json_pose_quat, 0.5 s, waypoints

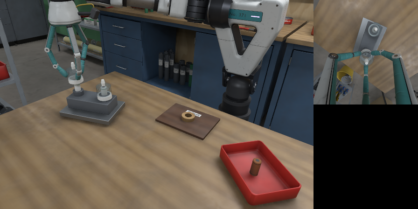R 580 -318 129, -1 0 -100, 98 20 0, 38, tips 0 -23 199, 22 13 199, -23 14 199. Camera 947 282 410, -68 -53 -51, -62 79 1
{"arm": {"position": [0.580, -0.318, 0.129], "rotation": [0.002, -0.633, -0.774, 0.001], "gripper": 0.038, "thumb": [0.000, -0.023, 0.199], "index": [0.022, 0.013, 0.199], "middle": [-0.023, 0.014, 0.199]}}

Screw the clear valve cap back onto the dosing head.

{"arm": {"position": [0.579, -0.320, 0.100], "rotation": [0.001, -0.633, -0.774, 0.001], "gripper": 0.023, "thumb": [0.000, -0.008, 0.194], "index": [0.004, 0.002, 0.193], "middle": [-0.002, 0.003, 0.192]}}
